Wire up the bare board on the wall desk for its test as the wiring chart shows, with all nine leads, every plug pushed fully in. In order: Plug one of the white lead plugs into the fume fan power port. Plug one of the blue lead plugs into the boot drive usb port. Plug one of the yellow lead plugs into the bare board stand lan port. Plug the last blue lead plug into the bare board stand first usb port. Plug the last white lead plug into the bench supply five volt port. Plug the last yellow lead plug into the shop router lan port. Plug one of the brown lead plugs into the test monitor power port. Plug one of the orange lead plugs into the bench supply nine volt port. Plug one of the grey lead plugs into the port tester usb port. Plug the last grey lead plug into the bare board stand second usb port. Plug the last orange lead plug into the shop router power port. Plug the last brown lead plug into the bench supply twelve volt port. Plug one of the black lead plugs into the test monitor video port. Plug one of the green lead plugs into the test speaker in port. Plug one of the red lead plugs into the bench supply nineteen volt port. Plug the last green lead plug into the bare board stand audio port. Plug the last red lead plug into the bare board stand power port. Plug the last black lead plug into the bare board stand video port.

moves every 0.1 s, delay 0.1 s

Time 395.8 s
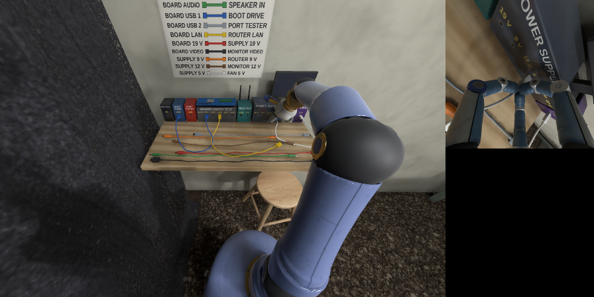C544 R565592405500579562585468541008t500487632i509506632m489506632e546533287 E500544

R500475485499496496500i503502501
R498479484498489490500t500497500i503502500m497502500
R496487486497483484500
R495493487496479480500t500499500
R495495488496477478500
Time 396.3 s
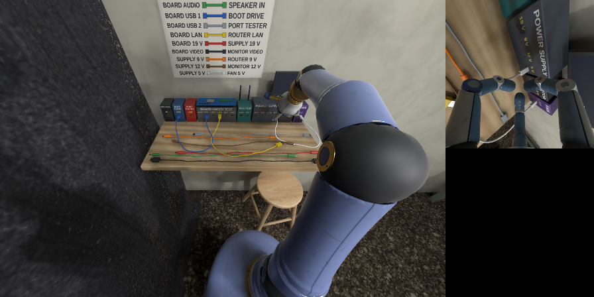C544 R564583397504580559564452560017t500483632i514508632m486508633e544531279 E500544

R495496487495476478500
R495496487495477478500
R495497488494476478500
R494498488493476479500
R495500487493476480500
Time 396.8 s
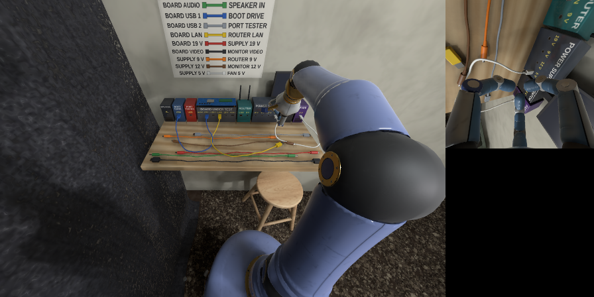C544 R562582391511582556514443581017t500483632i514508632m485508633e542530275 E500544

R495500487493476480500
R495499487493476480500
R495500488492476480500
R495500488491476480500
R494500488491476480500
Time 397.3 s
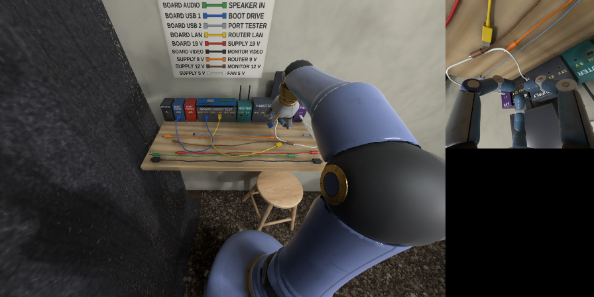C544 R559582383519584550451463579017t500483632i514508632m485508633e539529269 E500544

R495500487491476481500
R495499487490476482500
R495500487489475481500
R495500488489475482500
R495500487489475482500
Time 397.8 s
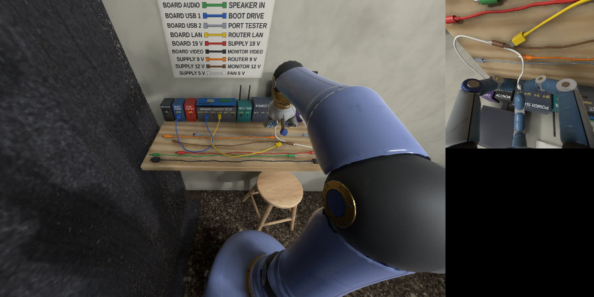C544 R556582376526585546413500550017t500483632i514508632m485508633e537529265 E500544

R495500487488475482500
R495500487488475483500
R495500488488476483500
R495503488487476483500
R494507488486476484500
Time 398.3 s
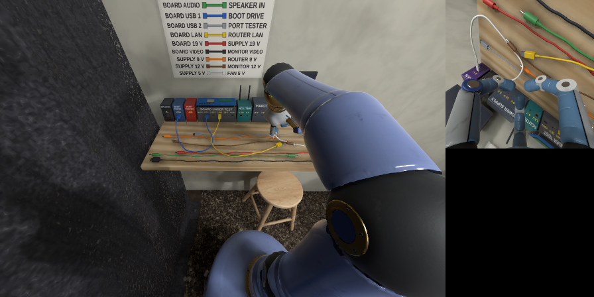C544 R554582369534585541407537501017t500483632i514508632m485509633e536529261 E500544

R495514487486475484500
R495523487486475484500
R495528488485476485500
R495527489486478486500
R497517493491486491500
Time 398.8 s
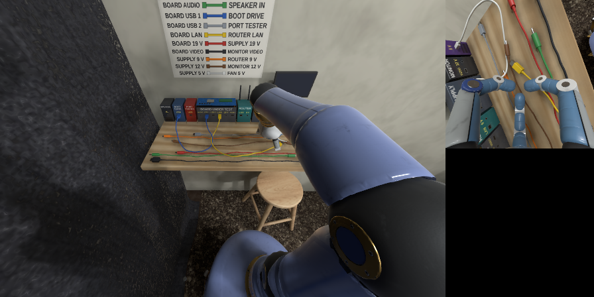C544 R551594362541584536432554451017t500483632i514508632m485509633e536529259 E500544

R499506497497495497500
hold
hold
R505505506
R510511512500501500500
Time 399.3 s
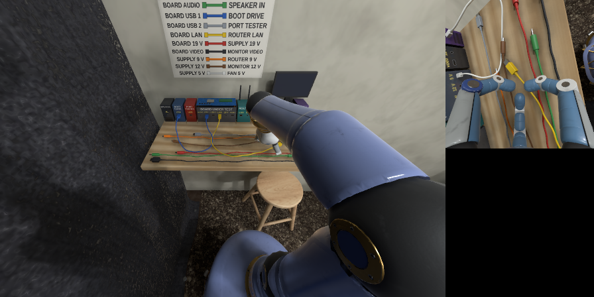C544 R552596362542584535436555446017t500483632i514508632m485509633e536529260 E500544

R511513514
R510512512500501500500
R507511509
R505511505
R503510502
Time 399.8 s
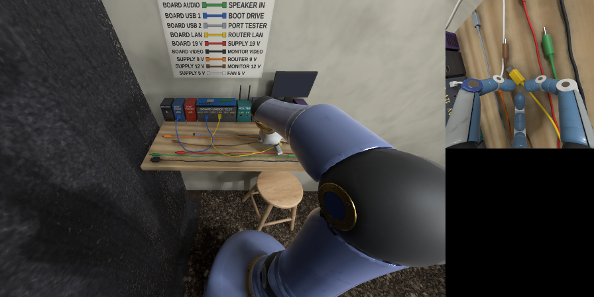C544 R556603368542584534435554447017t500483632i514508632m485509633e537529267 E500544

R502509501t500503500i498499500m502499500
R502506501t500505500i496498500m504497500
R503505502m504498500
R503505503t500499501i496499501m505498500
R503505502t500498501i500501501m505498500
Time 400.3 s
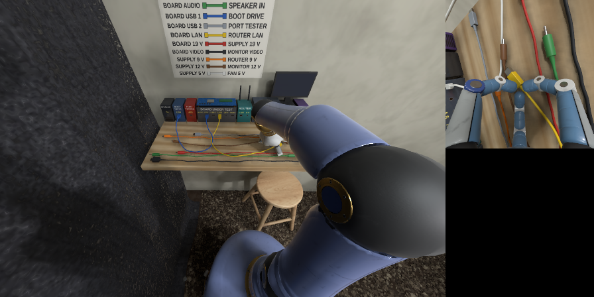C544 R557605368542584534435554447011t500486632i512507632m489506633e537529269 E500544

R504505503m504497500
Rm504497500
Rt500502499i497498498m503498497
R503504502t500503499i495497497m504498496
R503499502
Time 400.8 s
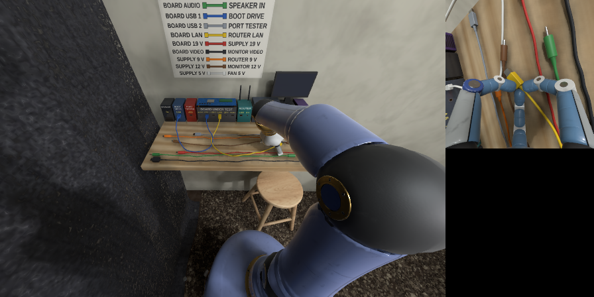C544 R557605368543584534435554447008t500485631i512506631m493504632e537529269 E500544

R502494502t500503499
R501486501i495498498m505498497
R501482500t500503499m506498496
R501487499t500503499i494497497m507497496
R500495500t500503499i493497496m508497495
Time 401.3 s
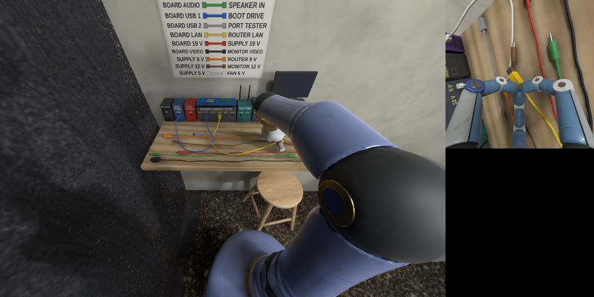C544 R558599369542584534435554447005t500489631i510505632m493503632e537529267 E500544

Rt500504498i492496495m509496494
Rt500504498i491496494m509496493
Rt500504499i490496494m510496493
Rt500504498m511496492
Rt500504498i489496493
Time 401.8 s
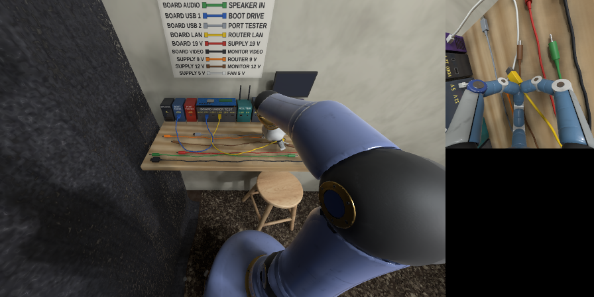C544 R558598369542584534435554447002t500491630i510504632m493502633e537529267 E500544

Rt500504498
R497493503500496501500i489496493
R489480509500486502500m512495492
R482472514500478502500
R477474517501474502500t500505497i488495492m513495491
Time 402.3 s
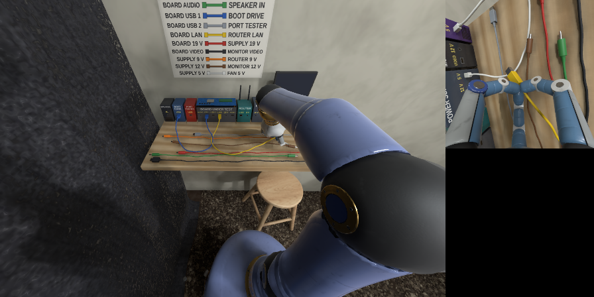C544 R553591372534585541444553436001t500491631i510503632m493502633e537529265 E500544

R474482520502474501500t500507496i487494491m514494489
R471491522504475500500t500508495i485494489m516493487
R468498525505475500500t500508494i485493488m517493486
R468500525506475499500i484493488
R473501521506479499500t500508494
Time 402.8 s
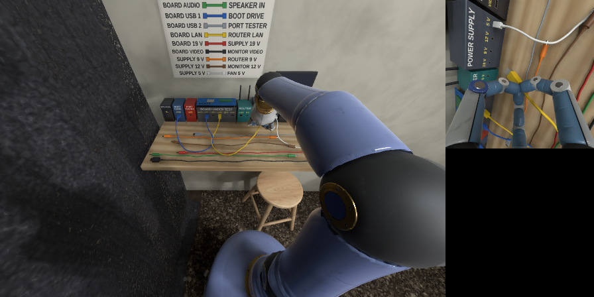C544 R537586385510582557480558421001t500491631i509503633m493502633e537529268 E500544

R482502513505486499500
R489504507504492500500
R492504505503494500500t500509494
R493503505503494499500
R493504505502494499500
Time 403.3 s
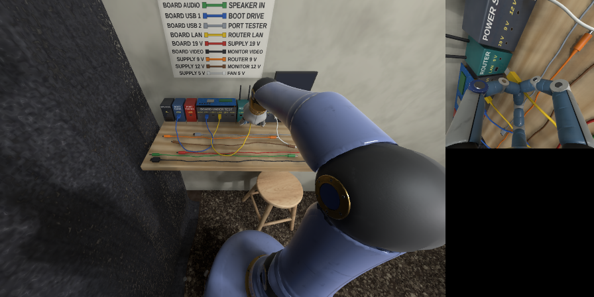C544 R530588390501577563495563423001t500492631i509503633m493502633e537529269 E500544

R492505505502494499500m517492486
R492506505502494499500
R492506506502493499500e508501505
R489510510504491499500i484493487e517502510
R488514516506489498500e524503515
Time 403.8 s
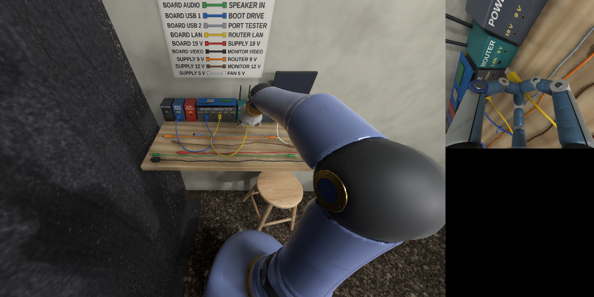C544 R526591393496576565504565425001t500492631i509503633m493502634e539529272 E500544

R489513520506490499500
R495508517
R497504509
hold
R500500500
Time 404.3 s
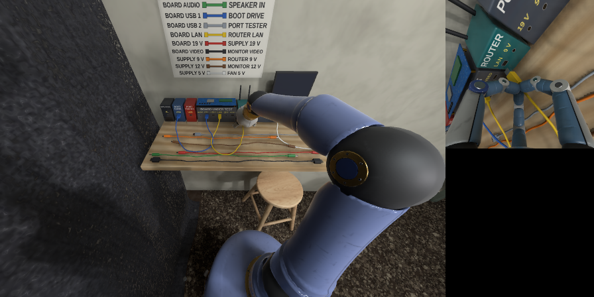C544 R523595400491572569511569429001t500492631i509503633m493502634e546531279 E500544

hold
R500500501
R500500504500504500500
R500499506501508499500
R500499504
hold
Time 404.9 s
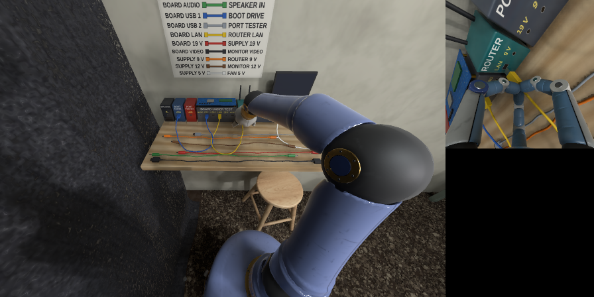C544 R523595401496572570507570429001t500492631i509503633m493502634e546531281 E500544

Rt500507495i486494489m516493488
R500499500t500506496i488495491m514494490
hold
hold
R500500501498500501500
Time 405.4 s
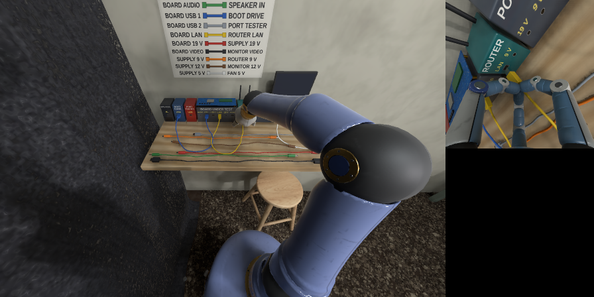C544 R523595402496572570507570429001t500492631i509503633m493502634e545531281 E500544

R500500502
R500500504498500501500
R500499505
R501500506
R500500506
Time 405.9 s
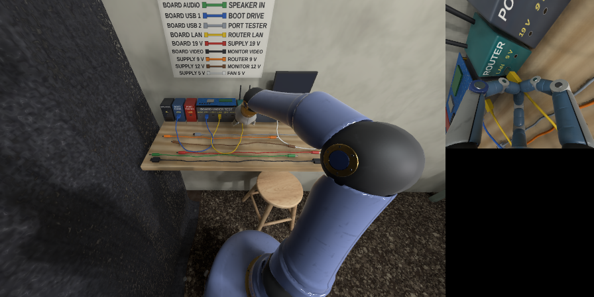C544 R523595404495574568506568427001t500492631i509503633m493502634e547533284 E500544

R500500507
R500501509t500507495i486494489m515493488
R500500509t500508494i485493488m516492487
R501500510t500508494i484492487m518491486
hold
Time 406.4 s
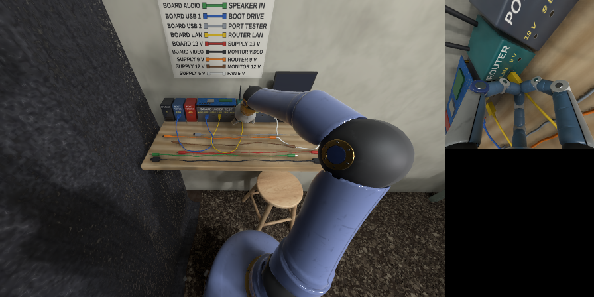C544 R523595407495574568506568427000t500493631i509504633m493503634e548534288 E500544

hold
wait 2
R500500502t500506495i486493488m515492487
R501498499t500500498i493497493m507497493
R501497498t500495501i501501498m498502498
R500496497t500493501i503503499m495504499
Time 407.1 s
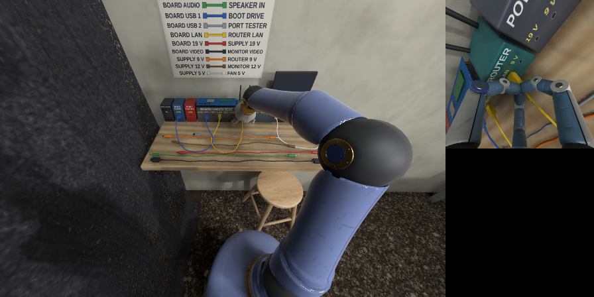C544 R523595406495573568506568427001t500492631i509504633m492503633e548533286 E500544

R500490494t500495502i503504500m495504499
R500484491m496503500
R501478487499502502500i501501500m499501500
R503475484497506505500t500497500i503501500m498501500
R506480484494513510500
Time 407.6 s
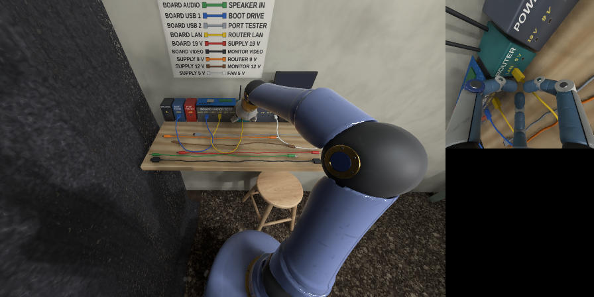C544 R523587402495574567502567426012t500486633i512508632m487507632e545531279 E500544

R509488485490519515500
R510493486489523518500
R511495486489525518500
R511496486488527517500
R512498487488528516500
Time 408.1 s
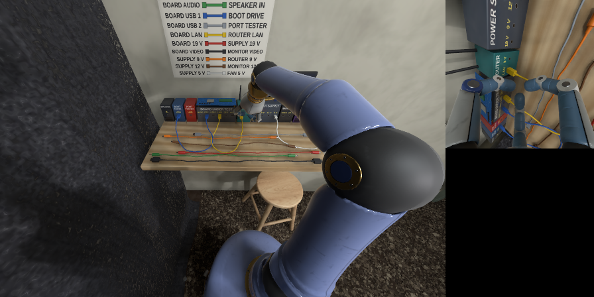C544 R528582393496583555456548424017t500483632i515508632m486508632e544531278 E500544

R511499488488528515500
R511499488488528514500
R512500488489529513500
R511500488489530512500
R511500489489529510500
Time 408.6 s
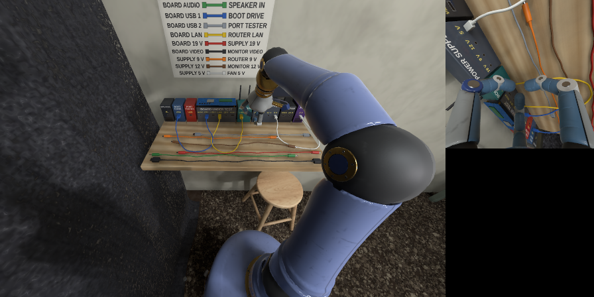C544 R534581386497592538413516454017t500483632i515508632m486508632e546532281 E500544

R511500489488530509500
R511500488489530508500
R511500488489531507500
R511501488489531506500
R511505490490530504500
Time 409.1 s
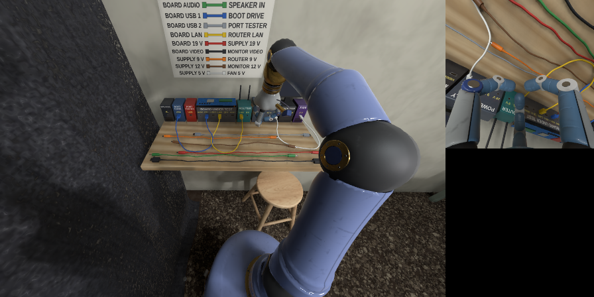C544 R540581379498598520400497508017t500483632i515508632m486508632e548533286 E500544

R510513490490528503500
R509522490491526502500
R509529490491525501500
R508528490492523501500
R505518494496514500500
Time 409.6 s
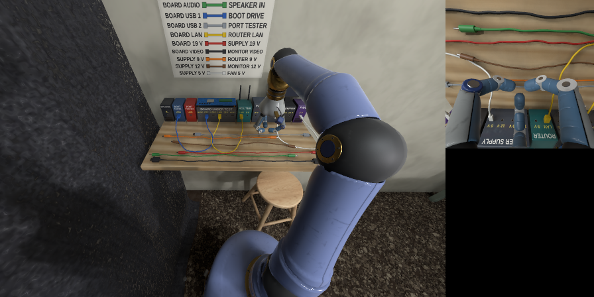C544 R545592373500600503417498556017t500483632i515508632m486508632e549535290 E500544

hold
R500500500500500500500
hold
R500502501
R500511502
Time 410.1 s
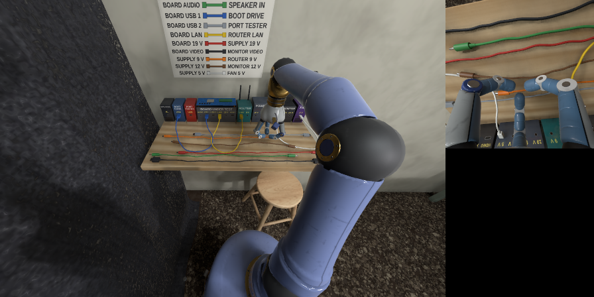C544 R546595372500600500422500563017t500483632i515508632m486508632e549535290 E500544

R501521503
R501523503
R500519502
R500515501500500500500
R500511500
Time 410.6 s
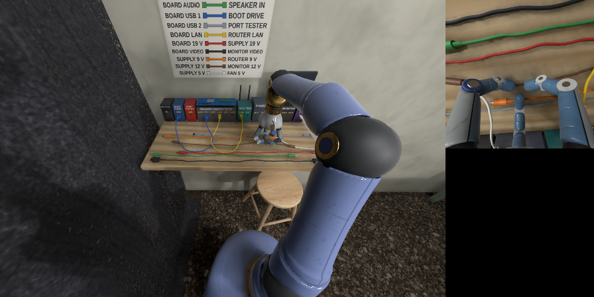C544 R546605373500600500422500563017t500483632i515508632m486508632e550536291 E500544

R500506500
Ri500500501m500500501
Rt500504501i497498501m503498501
hold
Rt500504501i497498501m504498501
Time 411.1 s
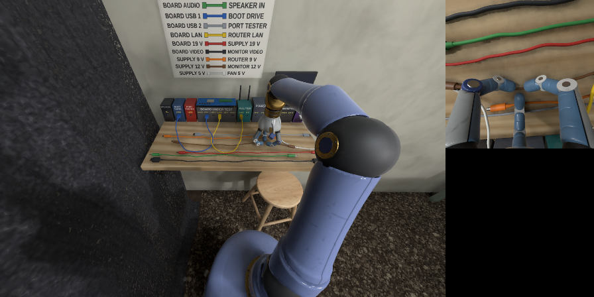C544 R546607373500600501422499563013t500486632i513507632m487507632e550536292 E500544

Rt500503501i497498501m504498501
Rt500503501i497498501m504498501
Rt500503501i497498501m504498501
Rt500504501i496498501m504498501
Rt500504500m504498500
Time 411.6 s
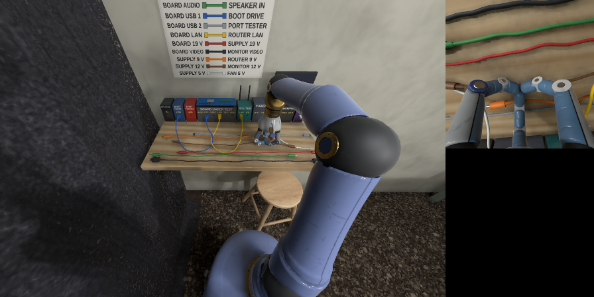C544 R546606373500600501422499563003t500491632i509505632m492505633e550536292 E500544

Rt500499500i496498500m501500500
Rt500500499i497498499
Rt500505497i494497496m506496496
Rt500509495i490494492m512494492
Rt500512492i486492488m515492488
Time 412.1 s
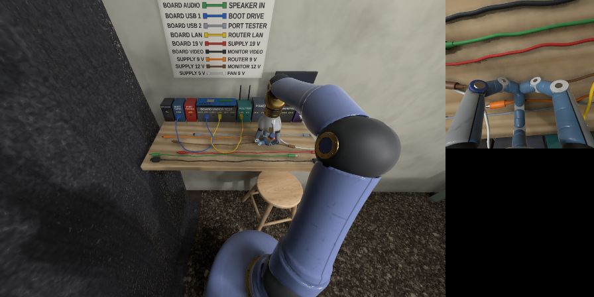C544 R546606373500600501422499563002t500491632i507504632m492504633e550536292 E500544

hold
hold
R500504500
hold
hold
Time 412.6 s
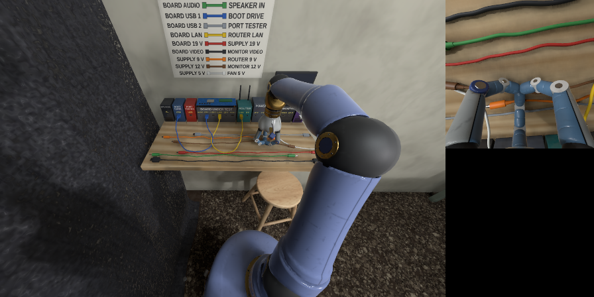C544 R546607373500600501422499563000t500492632i507505632m493504632e550536291 E500544

hold
R499498500
R496492499
R489488498
R481489497
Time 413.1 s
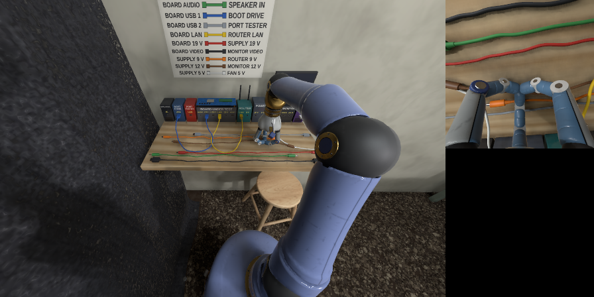C544 R545604373500600500422500563000t500492632i507505632m493504632e549535291 E500544

R475495496
R471499495
R474505496
R481508497i487492489
R490506498t500504495i493496493m507496492
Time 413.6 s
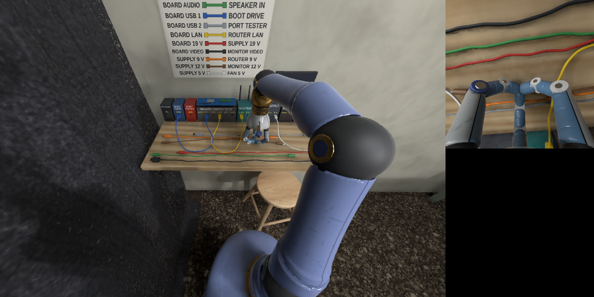C544 R532604371500600500422500563000t500492632i507504632m493504632e545534290 E500544

Rt500491499i506503498m495503498
Rt500483501i514508500m486508500
Rt500482503i516509502m484509502
R500500500t500489501m489507502
Rt500497500i505503501m495503501
